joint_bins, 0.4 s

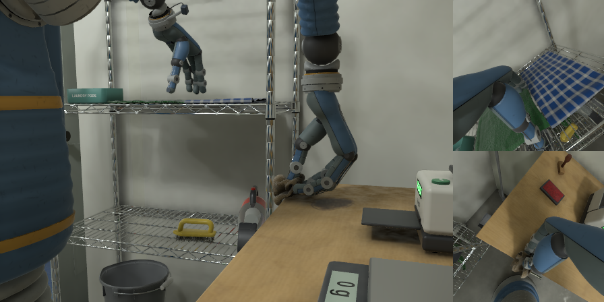R joints 144 36 -14 111 137 29 -94, 510 -527 937, -10 57 -81, 12 -81 -58, 1, tips 26 58 198, 37 86 200, 7 84 199, -22 81 193. L joints 126 6 52 81 95 52 -107, 801 -26 1168, 0 0 -100, -100 0 0, 154, tips 26 17 196, 37 -167 199, 7 -168 200, -22 -169 194. Torso joints 335. Camera -446 -829 1145, 88 46 -13, 46 -89 -1

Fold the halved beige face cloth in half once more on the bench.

129 140 126 112 128 139 114 0 128 128 128 128 128 128 128 128 128 128 128 128 128 128 128 128 128 128 128 255 128 128 128 128 128 128 128 128 128 128 128 128 128
